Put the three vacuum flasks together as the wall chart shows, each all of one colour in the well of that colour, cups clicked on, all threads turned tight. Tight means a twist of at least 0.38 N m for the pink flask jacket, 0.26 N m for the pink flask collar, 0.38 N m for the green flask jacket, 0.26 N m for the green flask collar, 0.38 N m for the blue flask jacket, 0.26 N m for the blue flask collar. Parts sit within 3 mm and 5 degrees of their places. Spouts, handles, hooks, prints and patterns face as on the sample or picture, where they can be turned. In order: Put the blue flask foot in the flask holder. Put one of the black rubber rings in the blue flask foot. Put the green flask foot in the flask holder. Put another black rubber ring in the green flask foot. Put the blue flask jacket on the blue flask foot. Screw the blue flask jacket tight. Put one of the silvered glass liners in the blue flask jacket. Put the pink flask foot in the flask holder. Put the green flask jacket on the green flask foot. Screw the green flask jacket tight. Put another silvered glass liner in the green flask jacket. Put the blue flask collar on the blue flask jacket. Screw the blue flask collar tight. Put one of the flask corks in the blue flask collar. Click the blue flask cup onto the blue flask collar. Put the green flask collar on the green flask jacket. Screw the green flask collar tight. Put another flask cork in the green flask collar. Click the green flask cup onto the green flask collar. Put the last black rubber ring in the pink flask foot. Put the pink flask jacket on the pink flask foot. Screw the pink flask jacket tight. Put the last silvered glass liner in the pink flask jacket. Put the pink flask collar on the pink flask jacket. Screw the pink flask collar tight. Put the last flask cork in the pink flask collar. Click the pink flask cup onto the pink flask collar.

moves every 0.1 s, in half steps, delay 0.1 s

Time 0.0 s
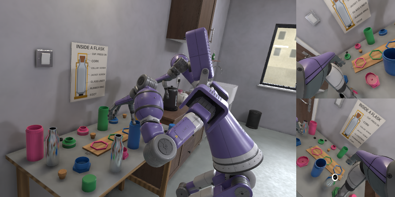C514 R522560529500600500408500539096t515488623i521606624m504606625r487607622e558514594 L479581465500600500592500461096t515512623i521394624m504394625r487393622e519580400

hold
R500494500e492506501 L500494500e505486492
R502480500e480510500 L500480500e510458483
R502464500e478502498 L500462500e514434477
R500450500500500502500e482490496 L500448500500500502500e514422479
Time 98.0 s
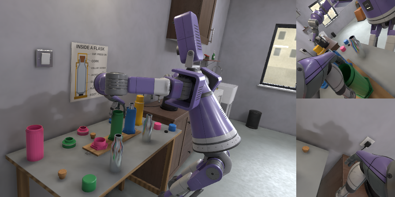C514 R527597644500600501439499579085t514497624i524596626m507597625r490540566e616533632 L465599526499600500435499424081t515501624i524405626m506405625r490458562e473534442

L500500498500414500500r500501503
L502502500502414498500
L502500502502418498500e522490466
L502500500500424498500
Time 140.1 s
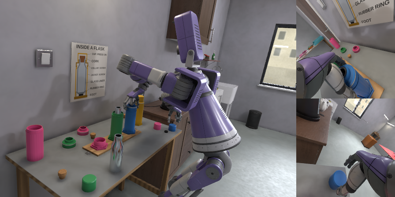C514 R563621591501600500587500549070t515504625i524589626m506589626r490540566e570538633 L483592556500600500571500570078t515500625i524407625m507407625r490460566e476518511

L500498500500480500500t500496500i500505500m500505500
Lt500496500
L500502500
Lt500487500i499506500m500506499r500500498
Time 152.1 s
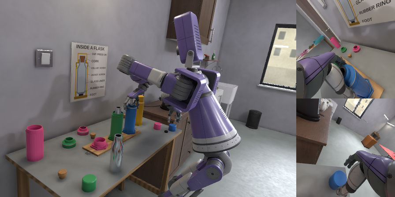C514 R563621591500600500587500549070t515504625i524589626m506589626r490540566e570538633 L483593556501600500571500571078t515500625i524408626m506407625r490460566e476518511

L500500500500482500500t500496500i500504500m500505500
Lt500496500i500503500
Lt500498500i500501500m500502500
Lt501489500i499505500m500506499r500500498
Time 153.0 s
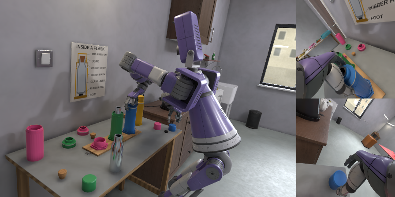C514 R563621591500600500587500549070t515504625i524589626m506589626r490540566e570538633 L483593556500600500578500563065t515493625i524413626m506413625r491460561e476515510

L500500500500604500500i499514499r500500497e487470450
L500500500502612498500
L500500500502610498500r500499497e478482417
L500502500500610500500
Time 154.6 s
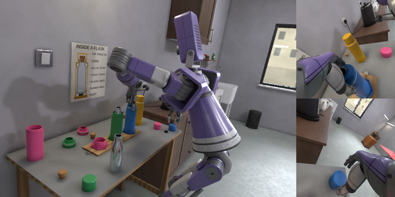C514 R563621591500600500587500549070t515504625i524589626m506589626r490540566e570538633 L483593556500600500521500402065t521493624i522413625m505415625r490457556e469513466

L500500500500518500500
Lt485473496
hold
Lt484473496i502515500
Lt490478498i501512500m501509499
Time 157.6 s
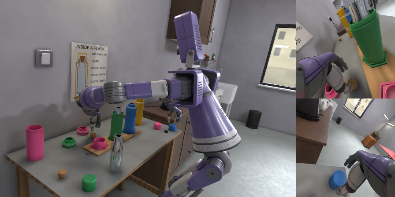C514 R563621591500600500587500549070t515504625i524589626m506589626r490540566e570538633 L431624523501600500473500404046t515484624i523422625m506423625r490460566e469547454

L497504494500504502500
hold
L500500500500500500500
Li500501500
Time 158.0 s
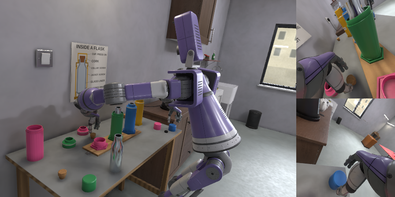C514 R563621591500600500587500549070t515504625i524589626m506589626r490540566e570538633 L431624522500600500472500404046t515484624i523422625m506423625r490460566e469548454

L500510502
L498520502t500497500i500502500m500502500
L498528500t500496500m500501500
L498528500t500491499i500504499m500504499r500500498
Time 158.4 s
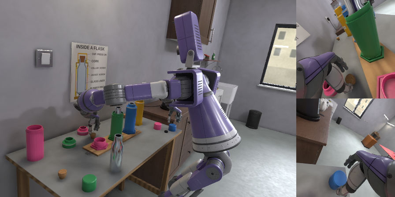C514 R563621591500600500587500549070t515504625i524589626m506589626r490540566e570538633 L430628523501600500472500404043t515482624i523424625m506424625r490460566e469550455

L498524500t500497500i500504500m500504500r500501500
L500516502t500496500i500505500m500504500r500500501
L500510500t500497500m500504500r500500501
Li500505500m500504500
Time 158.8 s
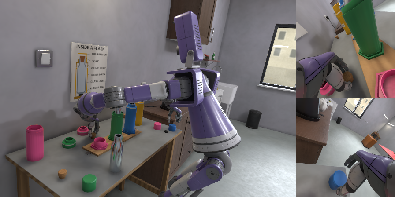C514 R563621591500600500587500549070t515504625i524589626m506589626r490540566e570538633 L430632523501600500472500404033t515476624i523429625m506428625r490460566e469552456

Lt500497500i500505500m500504500
Lt500497500i500505500m500504500
Lt500501500i500499500m500504500
Lt500499500i500501500m500500501
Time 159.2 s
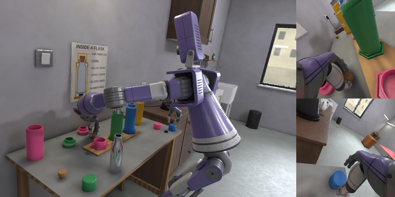C514 R563621591500600500587500549070t515504625i524589626m506589626r490540566e570538633 L430632523501600500472500404029t515476625i524432626m506432625r490460566e469552456

Lt501491498i499505499m500502499r500500499
Lt501483496i499509498m500506498r500500497
L500498500t501485496i499508498
L500494500500498500500t501485497i499509498m500507498r500500497
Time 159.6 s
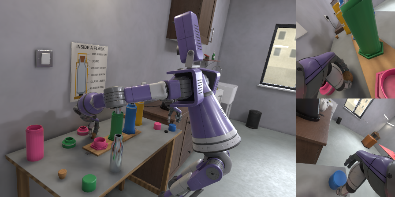C514 R563621591500600500587500549070t515504625i524589626m506589626r490540566e570538633 L430632523501600500472500404026t515474624i524433626m506433625r490460564e469552456

L500484500500486500500r500500497
L500474500500470500500t501485496
L502458502500464500500t502484496r500500497e504458464
L502442502500462500500t502483495i499509497m499508497r500499497
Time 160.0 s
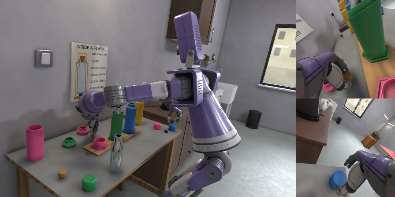C514 R563621591500600500587500549070t515504625i524589626m506589626r490540566e570538633 L430626523500600500490500401026t515474624i524433626m507433625r490460561e470547451

L506428503500462500500t502481495i499510497
L510422505500462500500t502480494i499511497m499509496r500499497
L513418509500462500500r500499498
L519422512500464498500r500499498e513444475
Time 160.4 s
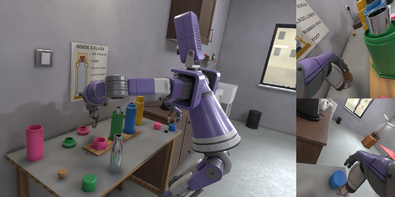C514 R563621591500600500587500549070t515504625i524589626m506589626r490540566e570538633 L432609524500600500518500402025t515474624i524433625m506433625r490458557e472535442

L526426517500464498500r500499499e512450481
L532428521500462500500e509462487
L540432524500462500500e509468491
L545436527498462498500
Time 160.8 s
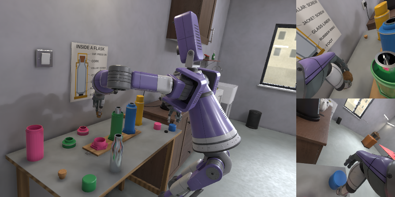C514 R563621591501600500587500549070t515504625i524589626m506589626r490540566e570538633 L439594528500600500544500410025t515474624i524433625m506433625r490457556e475526439

L547440533500462498500
L551448535500460500500
L555454536500460500500
L558458538500462500500
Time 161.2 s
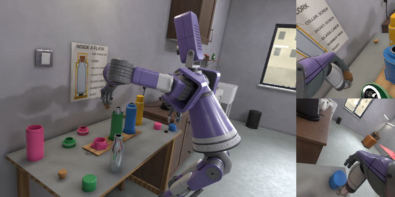C514 R563621591500600500587500549070t515504625i524589626m506589626r490540566e570538633 L450582535500600500568500426025t515474624i524433625m506433625r490457556e474520443

L560462540500464498500e488458559
L564464543500462498500
L564468541500462500500
L564470541500462500500
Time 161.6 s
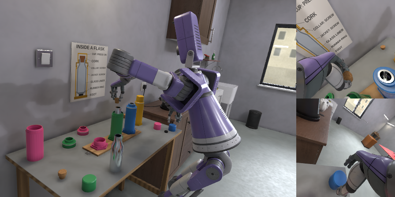C514 R563621591500600500587500549070t515504625i524589626m506589626r490540566e570538633 L464574544500600500585500448025t515474624i524433625m506433625r490457556e471511458

L566474541500462498500
L566480543500464498500e508458601
L560494540500464500500e513464604
L553508534500462500500
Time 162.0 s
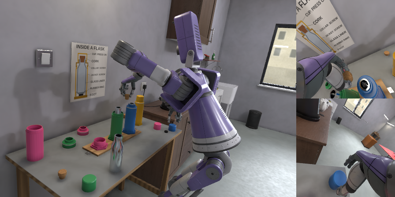C514 R563621591500600500587500549070t515504625i524589626m506589626r490540566e570538633 L478570553500600500596500473025t515474624i524433625m506433625r490457556e472502479

L538522524500462500500
L519526514500464500500
L506518505500476500500
hold
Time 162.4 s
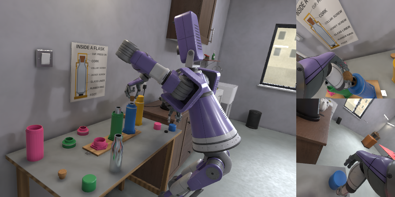C514 R563621591501600500587500549070t515504625i524589626m506589626r490540566e570538633 L483575556500600500600500498025t515474624i524433625m506433625r490457556e474503493

hold
L502502498
L504504498502500500500t503474491i497514495m500512495r500499500
L502506498t504473490i497515495
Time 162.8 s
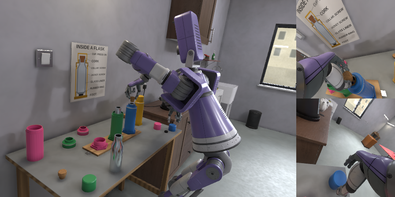C514 R563621591500600500587500549070t515504625i524589626m506589626r490540566e570538633 L483575556500600500600500498025t515473624i524433625m506433625r490457556e474503493

L500508498502500500500
L500512500t503473490
L500514500
L500516500
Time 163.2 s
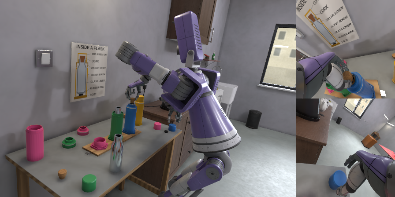C514 R563621591500600500587500549070t515504625i524589626m506589626r490540566e570538633 L483577556500600501600500498025t516473624i524433625m506433625r490457556e474504493

L502516500
L502518500
L500524498
L500528498e499508508
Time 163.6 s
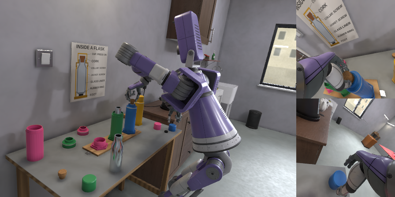C514 R564621591500600500587500549070t515504625i524589626m506589626r490540566e570538633 L483580556499600502600501499025t515473624i524433625m506434624r490457556e473506494

L500532498
L502536498
L502538498
L500536498
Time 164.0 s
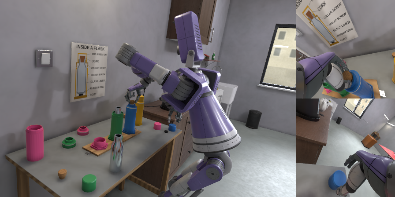C514 R564621591500600500587500549070t515504625i524589626m506589626r490540566e570538633 L484583556499600502600501498025t515473624i524434625m506434624r490457556e473507495

L500532496
L500530496
hold
hold
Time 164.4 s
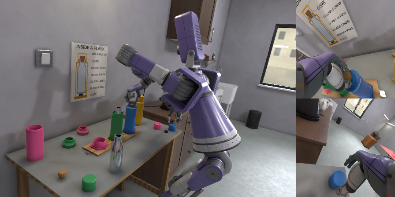C514 R564621591500600500587500549070t515504625i524589626m506589626r490540566e570538633 L483583556498600502600502499025t515474624i524434625m505434622r490457556e473507495

hold
R498514502t500501500i500501500m500499500 L502514496t503466487i498517495m500514497
R498528504t501508500i500498500m500496499r500500499 L502502498t502473491i498513496m500511497
R498536504t500504500i500497500m500497500r500499500e504532500 L500500500t501491498i499505499m500504499
R500536502500502502500t500504500m500495500e512540499 Lt500501500i499500500m500500499
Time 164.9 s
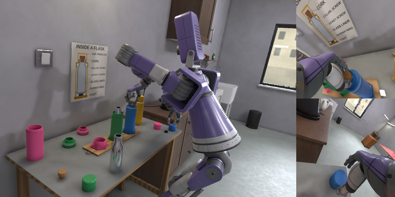C514 R563625592501600500587500549065t515508625i524588626m506586625r490540566e570542632 L483583556499600501600501498025t515474624i524434625m505434624r490457556e473507495

R502530500t500504500i500497500m500495501e510532499 Lt500502500i500499500m500499499
R500520500i500497500m500495500 L502498498500502500500t500501500i500498500m500498499
R498510500i500497500m500495500r500501500 L500482498500506500500t500502500i500498500m500498500
Rt500504500i500497500m500495500 L496462498500512500500i500498500m500498500
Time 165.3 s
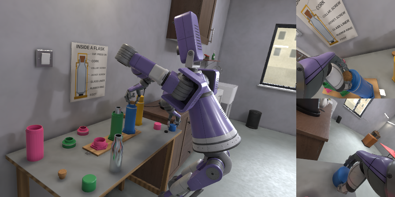C514 R563631592500600500588500548056t515512625i524585626m506581626r490540566e571546632 L484582556499600501600501497030t515477624i524431625m505432623r490457556e473506494

Rt500499500i500496500m500499500 L489442491500514500500t500508500i500491500m500491501r500502504e505466454
Rm500501500 L476428481500516500500t500513500i500486500m501484502r500503506e507464436
Ri500496500 L455442465498516500500t500517500i500482500m501480502r500503507e499482415
Ri500495500 L435464449498516500500t500518500i500482500m501480501r500501505e493504397
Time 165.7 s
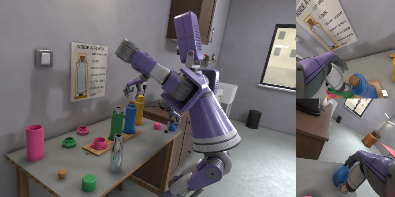C514 R563631592500600500588501548055t515511625i524581626m506581626r490540566e571546632 L480569553499600501599501486051t515486624i524420625m506420624r490459561e474500480

Ri500495500 L426492442500514498500t500514500i500486500m500486500r500500504e491522391
Rt500502500i500498500m500498500 L420508437500514498500m500493500e495534393
R500498500t501518498i499493499m500491498r500500498 L422520440500514500500e500542403
R500494500502498500500t502532494i499487497m500485496r500500497 L424528440500514502500r500500501e505544410
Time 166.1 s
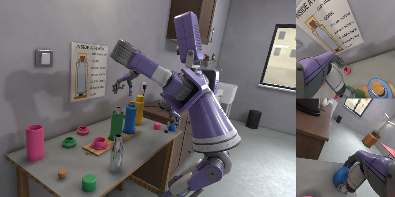C514 R563631592500600500588501548053t515511625i524578626m506580626r490541566e571546632 L464568540501600501597500475084t515503624i524404625m506403625r490460565e472507458

R498482500502488500500t503538490i498482496m500483495 L424530440500516502500e511546415
R492466497500476500500i498482496r500500497 L424530440500516500500e516542421
R477450490500472500500t503538489i498479495m499480494r500500497 L426530440500514500500
R458438480500472500500 L426528440500514500500
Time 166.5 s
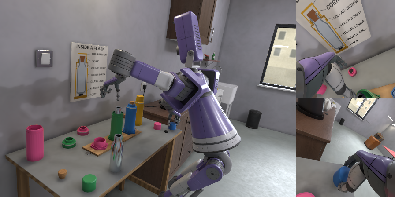C514 R562625591499600500582500558049t515514624i524577625m506579625r490541562e568542632 L447574528501600501593500464085t515503624i524403625m506403625r490460566e475516441

R442434474500470498500r500500497 L424530440500514500500
R435434471500470498500 L426532442500514500500
R429436469500472500500e433446465 L426532442500516502500
R429442469500472500500r500501497e432430455 L428534442500516502500
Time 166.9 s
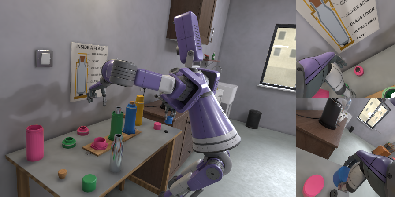C514 R549611585500600500567500574049t515514624i524577625m505578625r490541559e554533626 L431581515501600501589499454085t515503624i524403625m506403625r490460566e479524432

R427442468500470500500e439428449 L430542442500514502500
R427442466500470500500e449422449 L431550445500514500500
R427444466500472500500r500501499e457426445 L439560451498516500500
R425444468500472500500e468424444 L444568458500516502500
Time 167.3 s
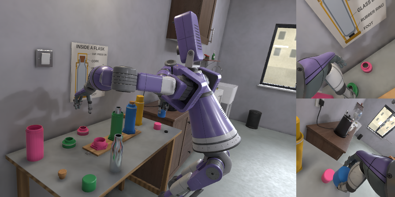C514 R534598578500600500549500587048t515514624i524577625m505578625r490542556e543516615 L416590503501600501583499445085t515503624i524403625m506403625r490460566e479528430

R427444468500472500500e477438451 L455580465500514502500
R427444466498472500500e485440452 L465586470500514502500
R425442466498470502500e489438449 L474588479500516502500
R425442468500470502500e491452455 L483588486500516500500
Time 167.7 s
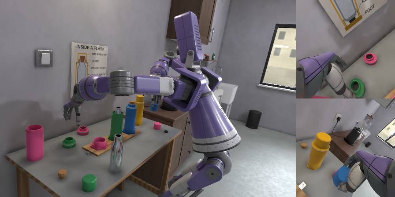C514 R517586571500600500530500595048t515514624i524577625m505578625r490542556e538503603 L407608496501600500577500436085t515503624i524403625m506403625r490460566e476534435

R427442468500472500500 L491574491500514500500
R427446468500472500500 L496552498500514502500
R423446466500470502500 L500528500
R425452466500472502500
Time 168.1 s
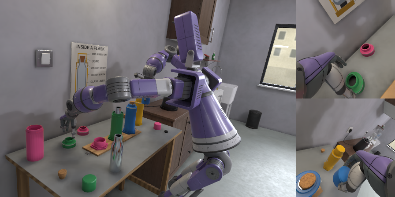C514 R501573564500600500508500600048t515514624i524577625m505578625r490542556e536498595 L405622494501600500569500428085t515503624i524403625m506403625r490460566e474540438

R425464466500472500500
R425478468500470500500
R446504476500470502500
R471524487500472502500
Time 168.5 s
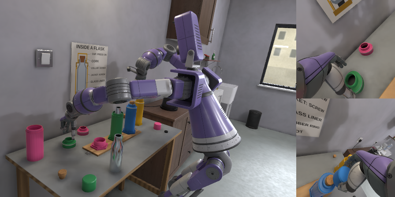C514 R485566557501600500487500599048t515514624i524577625m505578625r490542556e532498589 L405622494500600500569500428085t515503624i524403625m506403625r490460566e474540438

R488522495500482502500
R498508500
hold
hold
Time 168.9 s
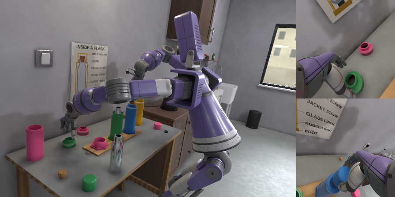C514 R483570556500600500476500597048t515514624i524577625m505578625r490542556e531500589 L405622494500600500569500428085t515503624i524403625m506403625r490460566e474540438

R498508500500500498500
R498516500500500496500
R500522498500500496500e493506491
R500524498
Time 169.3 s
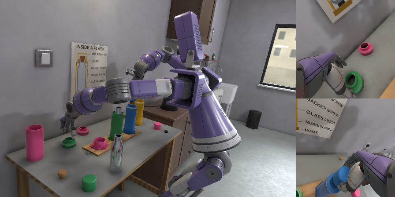C514 R483572556502600500476500597048t515514624i524577625m505578625r490542556e530501588 L405622494500600500569500428085t515503624i524403625m506403625r490460566e474540438

R500528500
R500532500
R500528500
R500526500
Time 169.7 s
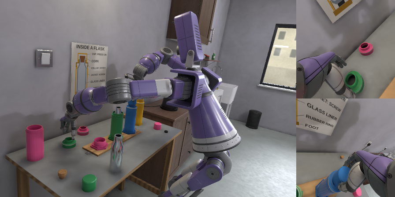C514 R483578556502600500476500597048t515514624i524577625m505578625r490542556e528504588 L405622494500600500569500428085t515503624i524403625m506403625r490460566e474540438

R500522500
R500520500
R500522500t502538489i497479495m501481495r499501500
R500526500
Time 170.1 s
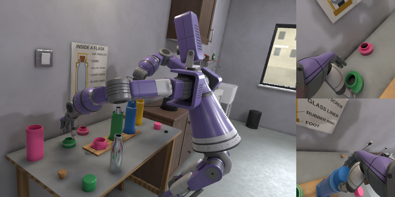C514 R483581556501600501476500597048t515514624i524576625m505578625r490542556e527505588 L405622494500600500569500428085t515503624i524403625m506403625r490460566e474540438

R500530500t503538489i498480496m500481495
R502534500e490528503
R502536498
hold
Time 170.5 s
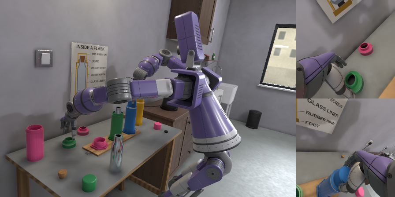C514 R482582556501600501477500597048t514514624i524576625m506578624r489543556e527507589 L405622494500600500569500428085t515503624i524403625m506403625r490460566e474541438

R496502502500500500500 L498502502
hold
hold
hold
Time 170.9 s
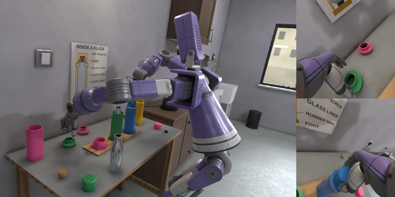C514 R482581556501600501477500597049t514513624i524576625m506578625r489543556e527507589 L405622494500600500569500428085t515503624i524403625m506403625r490460566e474541438

L498500500
R500506500 L498502500
R500504500
R500502500
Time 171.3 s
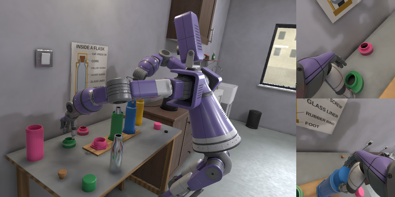C514 R482581556501600501477500597049t514513624i524576625m506578625r489543556e527507589 L405622494500600500569500428085t515503624i524403625m506403625r490460566e474541438

R500500500
hold
R500498500
R500494500
R500492500
R500490500
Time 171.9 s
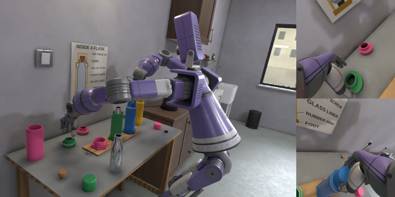C514 R482581556501600501477500597049t514513624i524576625m506578625r489543556e527506589 L405622494500600500569500428085t515503624i524403625m506403625r490460566e474541438

R500490500
R500492500
hold
hold
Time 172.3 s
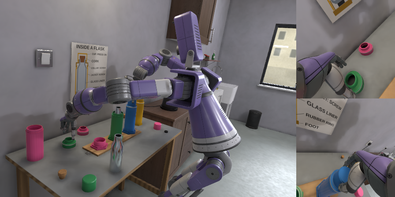C514 R482580556501600501477500597049t514513624i524576625m506578625r489543556e528506589 L405622494500600500569500428085t515503624i524403625m506403625r490460566e474541438

hold
R500502500 L500500500500486500500
R500508500t504530494i498485497m500486496 L500500500500470500500
Rt501510499i499495499m500495499 L500500500500466500500e500486500
Rt500499500i500501500m500501500 L500500500500468500500
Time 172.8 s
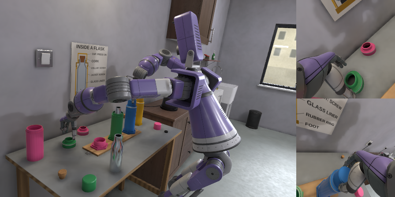C514 R482581556501600501477500597049t514513624i524576625m506578625r489543556e527506589 L405622494500600500579500438085t515503624i524403625m506403625r490460566e474538438

R500496500t499499500 L500500500500478500500
R500494500500498500500t499499500i500502500m500502500
R500480500500486500500t500499500i500502500m500502500
R502468504500474500500t500496500i500506500m500505500r500499501
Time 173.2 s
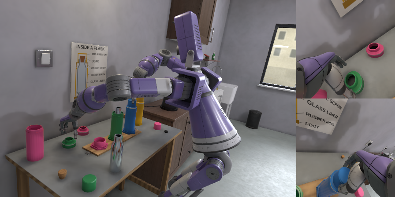C514 R482580556501600501475500597054t513510624i524578626m506580625r489543556e528505590 L405622494500600500586500448085t515503624i524403625m506403625r490460566e474538438

R512458519500470500500t501492500i500510500m500510500r500499505
R522452538498468500500t501494500i500509500
R534460560498468500500t501497500m500504500r501499505
R543474575500468500500t501500500r501499505
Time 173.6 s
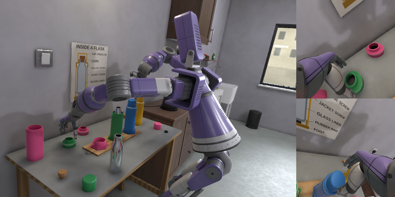C514 R485570562500600500453500588070t514504624i524588626m506589625r489542560e539499602 L405622494500600500586500448085t515503624i524403625m506403625r490460566e474538438

R546486581500470500500i499501500
R548490583500468500500r500499503
R548494583500468500500t500501500r500499502e611514578
R546496583500470498500e617520570
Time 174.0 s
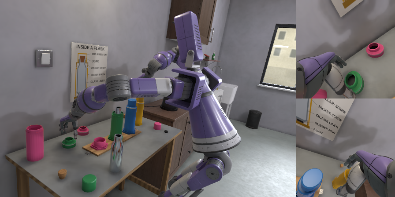C514 R496567579500600500433500574070t515504624i523589626m506589626r490541565e561501620 L405622494500600500586500448085t515503624i524403625m506403625r490460566e474538438

R548496583500468498500e624534563
R548496583500468500500e627546551
R548498583500468500500e631552540
R546498583500468500500e626566529
